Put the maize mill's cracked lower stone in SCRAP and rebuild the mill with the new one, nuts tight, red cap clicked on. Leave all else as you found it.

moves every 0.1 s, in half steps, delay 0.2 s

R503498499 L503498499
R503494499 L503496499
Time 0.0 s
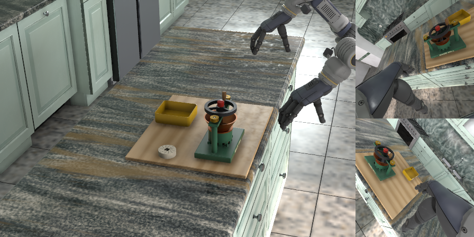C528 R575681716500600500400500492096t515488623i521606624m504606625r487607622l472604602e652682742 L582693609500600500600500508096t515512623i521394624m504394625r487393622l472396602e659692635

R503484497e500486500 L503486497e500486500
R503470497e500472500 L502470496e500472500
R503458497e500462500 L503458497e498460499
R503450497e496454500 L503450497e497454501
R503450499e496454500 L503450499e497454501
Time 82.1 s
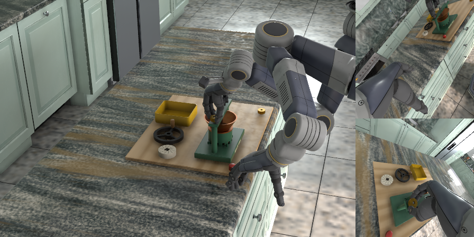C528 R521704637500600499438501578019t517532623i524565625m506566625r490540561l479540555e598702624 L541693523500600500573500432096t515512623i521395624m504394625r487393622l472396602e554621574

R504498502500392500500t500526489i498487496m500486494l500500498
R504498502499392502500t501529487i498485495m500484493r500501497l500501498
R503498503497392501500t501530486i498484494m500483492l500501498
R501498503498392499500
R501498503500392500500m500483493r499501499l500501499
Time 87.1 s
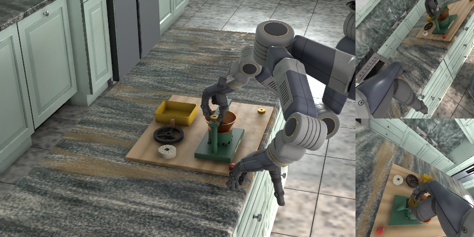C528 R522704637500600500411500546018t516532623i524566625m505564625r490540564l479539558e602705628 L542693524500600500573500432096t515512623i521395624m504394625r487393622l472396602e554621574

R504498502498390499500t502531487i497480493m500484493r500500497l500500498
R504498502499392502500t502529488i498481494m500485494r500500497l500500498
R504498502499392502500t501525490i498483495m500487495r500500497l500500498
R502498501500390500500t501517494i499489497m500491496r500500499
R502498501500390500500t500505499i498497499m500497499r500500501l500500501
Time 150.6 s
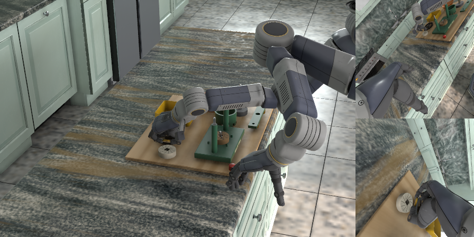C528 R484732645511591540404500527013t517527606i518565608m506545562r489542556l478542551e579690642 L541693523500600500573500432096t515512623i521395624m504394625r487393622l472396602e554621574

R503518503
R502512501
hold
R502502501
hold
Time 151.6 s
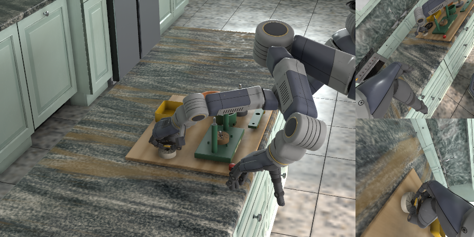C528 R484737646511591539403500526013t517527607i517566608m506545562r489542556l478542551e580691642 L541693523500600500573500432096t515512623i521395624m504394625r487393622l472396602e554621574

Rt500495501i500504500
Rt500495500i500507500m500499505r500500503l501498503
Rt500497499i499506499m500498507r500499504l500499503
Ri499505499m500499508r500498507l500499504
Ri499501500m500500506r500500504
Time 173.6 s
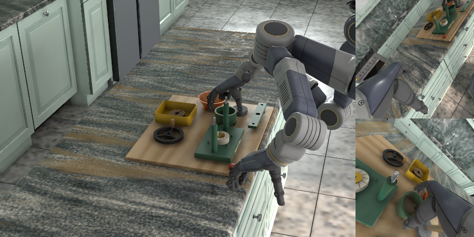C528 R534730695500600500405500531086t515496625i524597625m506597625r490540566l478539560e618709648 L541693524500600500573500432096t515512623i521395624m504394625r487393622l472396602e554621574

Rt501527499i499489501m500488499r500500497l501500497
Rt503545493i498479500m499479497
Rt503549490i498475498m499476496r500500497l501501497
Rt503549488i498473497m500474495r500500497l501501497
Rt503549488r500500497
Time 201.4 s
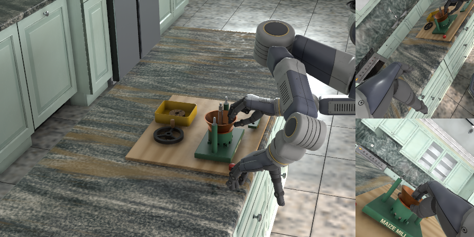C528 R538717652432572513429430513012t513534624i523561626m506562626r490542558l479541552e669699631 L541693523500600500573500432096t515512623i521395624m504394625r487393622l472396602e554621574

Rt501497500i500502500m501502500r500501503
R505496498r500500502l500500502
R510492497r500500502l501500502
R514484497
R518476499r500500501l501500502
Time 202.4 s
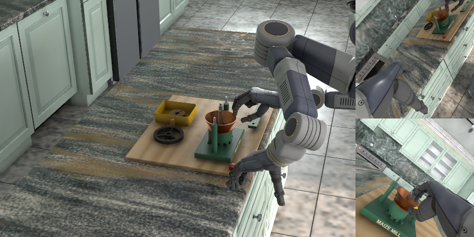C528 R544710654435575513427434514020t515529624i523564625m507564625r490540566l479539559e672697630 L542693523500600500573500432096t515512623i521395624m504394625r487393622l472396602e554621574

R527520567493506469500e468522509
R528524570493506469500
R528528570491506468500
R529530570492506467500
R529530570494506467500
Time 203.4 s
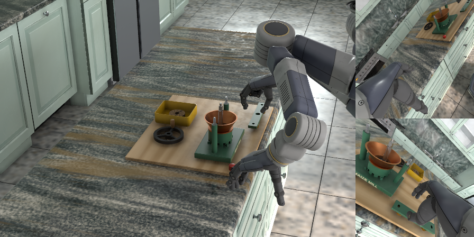C528 R560724691487599503405487529044t515517624i523576625m507576625r490540566l479539560e636710633 L541693524500600500573500432096t515512623i521395624m504394625r487393622l472396602e554621574

R511508520498502488500
R509502510
R504500502501500498500
hold
hold
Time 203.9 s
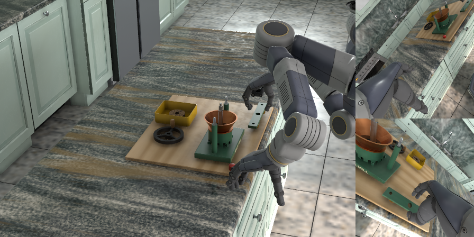C528 R563727698499600500405499531044t515517624i523576625m507576625r490540566l479539560e625710634 L541693524500600500573500432096t515512623i521395624m504394625r487393622l472396602e554621574

hold
R502506501
R503516503
R504526502500502500500
R504532502t500504500i500497500m500496500
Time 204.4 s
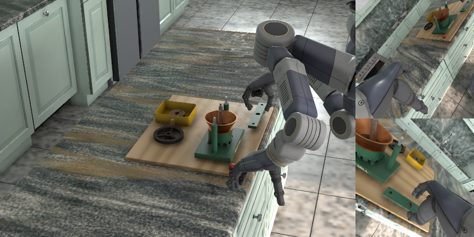C528 R563728698500600500405500531044t515517624i523576625m507576625r490540566l479539560e626710634 L541693524500600500573500432096t515512623i521395624m504394625r487393622l472396602e554621574

R503524499t500512500i500489500m500488500
R501514498m500488500
R501506498t500501501i500499501m499500500
R503502499t501504499i500501500m499500499r500500499l500500499
Rt502517495i499496498m499495497r500500497l501500497
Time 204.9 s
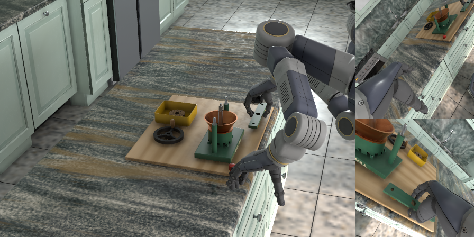C528 R563735698500600500405500532027t515525624i524567625m507567626r490540566l479539560e630710634 L541693524500600500573500432096t515512623i521395624m504394625r487393622l472396602e554621574

Rt503532489i498484495m500483494
Rt503528490r500500497l501501497
Rr500500497l501500497
Rl500500498
R501492498r500500497l500500498
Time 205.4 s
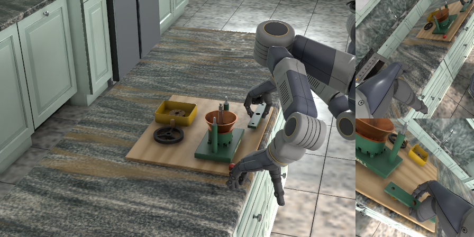C528 R563735699500600500405500532024t515528624i523568625m507567625r490540563l479540556e630710634 L541693524500600500573500432096t515512623i521395624m504394625r487393622l472396602e554621574

R500486496l500500498
R492468488500500500500r500501497l500501498
R483452478
R473434465
R466424456t502528489r500501498l500501499
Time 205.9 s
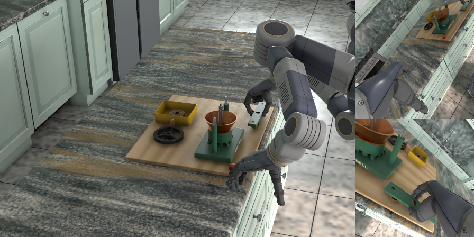C528 R562731697500600500405500532024t515528624i523567625m507567625r490540558l479540553e627710634 L541693524500600499573500432096t515512623i521395624m504394625r487393622l472396602e554621574

R460420449
R457420446500498500500
R456422443r500502499l500501499
R455426441
R452434437
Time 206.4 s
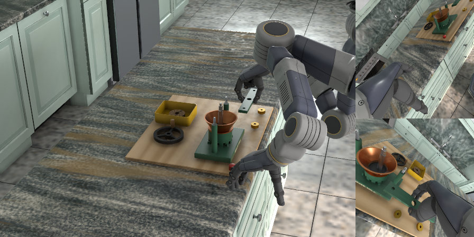C528 R551710684500600500405500531024t515528624i523567625m507567625r490541556l478541551e612708634 L541693524500600500573500432096t515512623i521395624m504394625r487393622l472396602e554621574

R449444436
R445462430500498500500e454478475
R443476427
R447490433
R456500445
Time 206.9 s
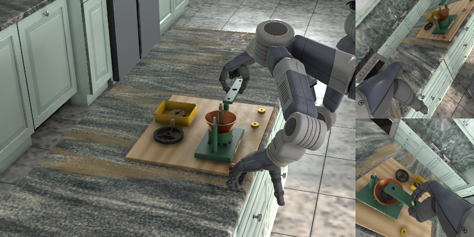C528 R536696666500600500405500531024t515528624i523567625m507567625r490543556l478542551e599703629 L541693524500600500573500432096t515512623i521395624m504394625r487393622l472396602e554621574

R472506463
R487504479
R497502492m498484493r499500500
hold
R502498501
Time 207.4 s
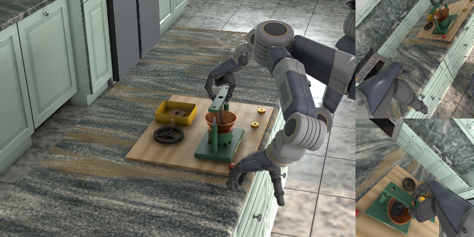C528 R527697655500600500405500531024t515528624i523567625m507567625r490543556l478542551e598702627 L541693523500600500573500432096t515512623i521395624m504394625r487393622l472396602e554621574

hold
hold
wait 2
R503500499503500499500
R503504497507498499500
R504506495509498499500
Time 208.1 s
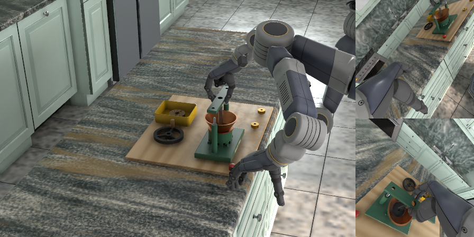C528 R527697655500600501405500531024t515528624i523568625m505567625r490543556l478542551e598702627 L541693523500600500573500432096t515512623i521395624m504394625r487393622l472396602e554621574

R504508495507500499500
R503510497
R503508499
R502508501
R502510501
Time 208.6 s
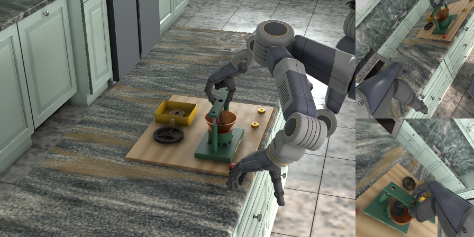C528 R527700654502600506405500530024t515528624i523568625m505567625r490543556l478542551e602704627 L541693523500600500573500432096t515512623i521395624m504394625r487393622l472396602e554621574

R503510499
R503508499t501527489i499487496
R502508501
R504510502
R504514500
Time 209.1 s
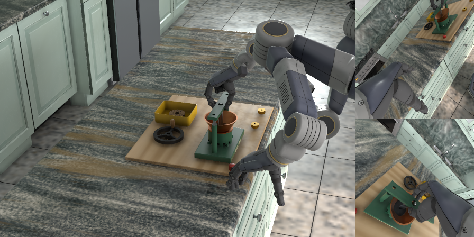C528 R527702654501600506405500530024t515528624i523567625m505567625r490543556l478542551e604705627 L541693523500600500573500432096t515512623i521395624m504394625r487393622l472396602e554621574

R503510499
R503506499
R503508499
R503508499
R503508499
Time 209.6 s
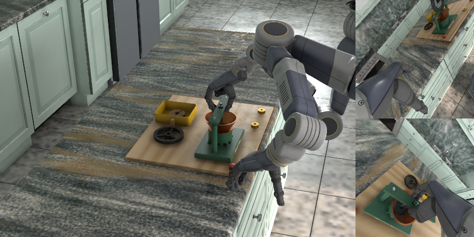C528 R527706655502600506405500530024t514528623i523567625m505567625r490543556l478542551e607706628 L541693524500600500573500432096t515512623i521395624m504394625r487393622l472396602e554621574

R500508500
R502504501
R503500499
hold
hold
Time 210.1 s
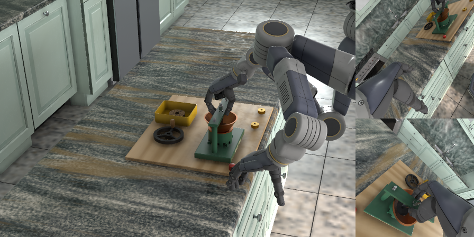C528 R527708654502600506405500530024t514528623i523567625m505567625r490543556l478542551e608706628 L541693523500600500573500432096t515512623i521395624m504394625r487393622l472396602e554621574

R502500501t502525491i499489497m500486494
Rt501512497i500495499m500493498
Rt500499500i500501500m500501500
Rt500498500i500502500m500502500
Rt500498500i500503500m500503500
R503500499t500497500i500504500m500504500
Rt500497500
Rt500496500i500501500r500499502l500499501
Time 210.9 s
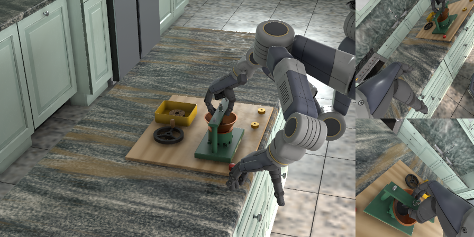C528 R527708655502600506405500530030t514525624i523570625m505570625r490543556l478542551e608706628 L541693523500600500573500432096t515512623i521395624m504394625r487393622l472396602e554621574

Rt501496500i500501500m501502500r501497503l501497503
R502492501t501495501i500503501m501504500r500498506l500499504
R502484501i500504501r500499504l501499503
R504468502i500503500l501499505
R507450503r500500502
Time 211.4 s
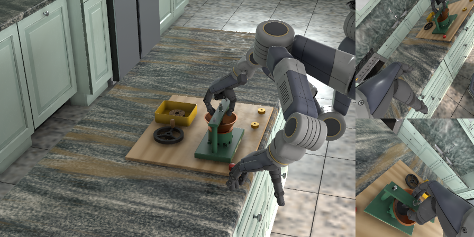C528 R527708655502600506405500530041t515519624i523574625m506575625r490540560l478540554e607706628 L541693523500600500573500432096t515512623i521395624m504394625r487393622l472396602e554621574

R520446515r500500502l500500504
R534454529497500501500t500503500i500499500m500498500r500500504l500500502
R549474544t500506499i500498500
R561500557497500501500t500502500i501500500m500499500
R567524562496502500500t500506499i500497500m500497499
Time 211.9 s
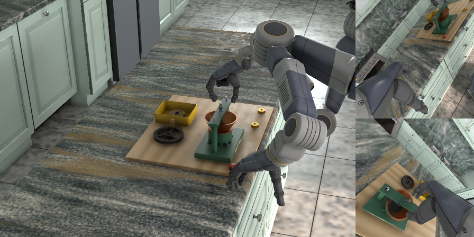C528 R532696659501600505405499530042t515519625i523576625m506575625r490540565l478539559e601704629 L541693523500600500573500432096t515512623i521395624m504394625r487393622l472396602e554621574

R566538561t500499500i500500501m500499500
R560552555497500501500i500498500
R552566547497500501500
R544578540
R538586533497500501500
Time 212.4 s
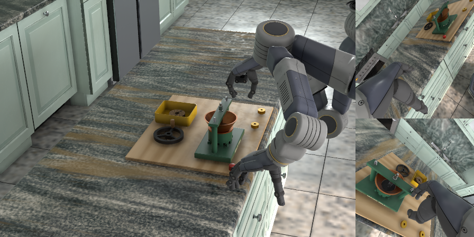C528 R549706675500600502405499531038t515521624i524574626m506574625r490540566l479539559e618709634 L541693524500600500573500432096t515512623i521395624m504394625r487393622l472396602e554621574

R534582529
R529574525
R521556517500502500500
R513536510
R507518503500500500500
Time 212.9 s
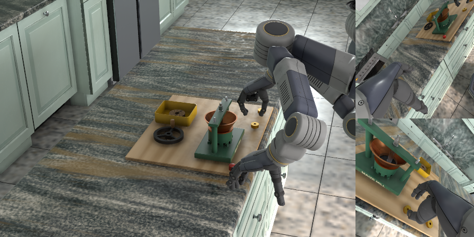C528 R558728684500600500405500531038t515521624i524573625m506574625r490540566l479539559e639710634 L542693524500600500573500432096t515512623i521395624m504394625r487393622l472396602e554621574

hold
hold
hold
hold
R503506499
R503514499
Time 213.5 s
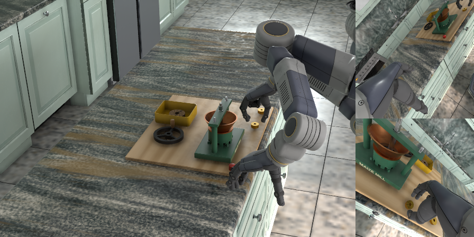C528 R559731684500600500405500531038t515521624i524573625m506574625r490540566l479539559e640709634 L541693524500600500573500432096t515512623i521395624m504394625r487393622l472396602e554621574

R503522499
R503526499t500503500i500496500m500496500
R503520499t500508500i500493500m500492500
R503510499t500505500i500498500m500498500
R502504501t500501500i500498500m500498500
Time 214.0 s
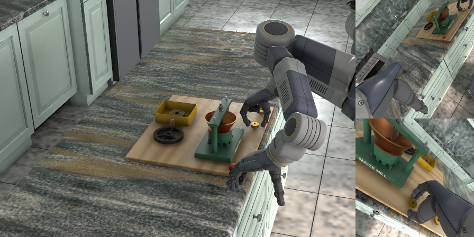C528 R560737684500600500405500531031t515524624i524569625m506570625r490540566l479539559e644709634 L541693524500600500573500432096t515512623i521395624m504394625r487393622l472396602e554621574

Rt500503500i500495500m500495500
Ri500495500m500495500
Rt500504500i500496500m500495500
Rt500503499m500498499
Rt501511497i499495498m500495498r500500498l500501498
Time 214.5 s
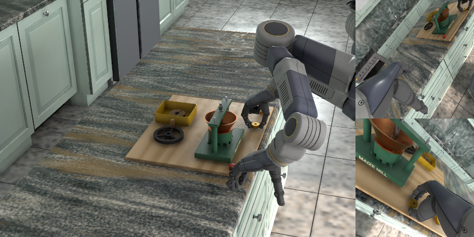C528 R559737685500600500405500531023t515527624i524565626m506565626r490540566l479539559e644709634 L541693523500600500573500432096t515512623i521395624m504394625r487393622l472396602e554621574

Rt501518494i498492497m500492496r500500497l501500497
Rt501519494i498491497m500492496l501501497
R501496498i498490498m500491497r500500497l501501497
R501490498i499490497r500500497
R498478495500494500500l500500498
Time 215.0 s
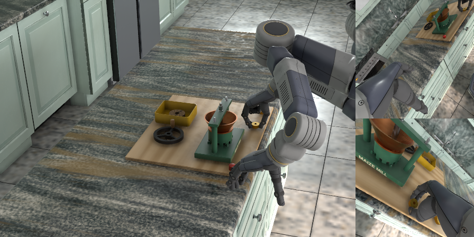C528 R560737685500600500405500531019t515530624i524564625m506564625r490540562l479540556e644709634 L541693524500600500573500432096t515512623i521395624m504394625r487393622l472396602e554621574

R494462489500486500500r500500497l500500498
R487442479500476500500
R478426469500466500500r500501497l500501498
R472418463500458500500
R468418457500454500500e379492496
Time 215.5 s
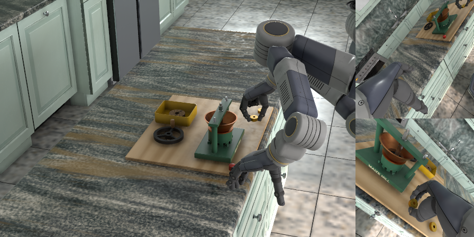C528 R556725680500600500401500514019t515529624i524563625m506564625r490540558l479540553e632710634 L542693524500600500573500432096t515512623i521395624m504394625r487393622l472396602e554621574

R463422453500450500500t502518494r500501499l500501499e379482500
R459428447498446499500
R464440451498452499500
R473460461500466500500r499501499l500500499
R478472469500474500500e474490522
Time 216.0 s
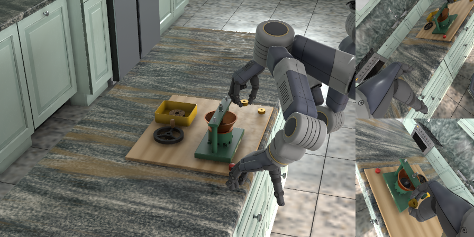C528 R545705667500600500406500467019t515530624i524563625m506564625r490542557l478542551e603705635 L541693524500600500573500432096t515512623i521395624m504394625r487393622l472396602e554621574

R479474472499476502500e497498550
R478474469497476501500e504498564
R466474451498466499500e487488557
R451474435500458500500e467478543
R444486425500458500500e459476520
